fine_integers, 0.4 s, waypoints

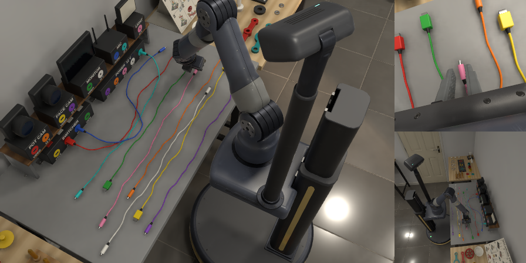R 442 -268 40, 3 -49 -87, -100 -6 0, 20. Base. Camera -123 783 1320, 26 -50 -83, -88 -47 0
44204,-26800,3989,19928,-18834,5284,1984,0,0,0

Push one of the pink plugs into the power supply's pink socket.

44210,-26747,1615,19964,-18791,5313,1984,37,1,-5
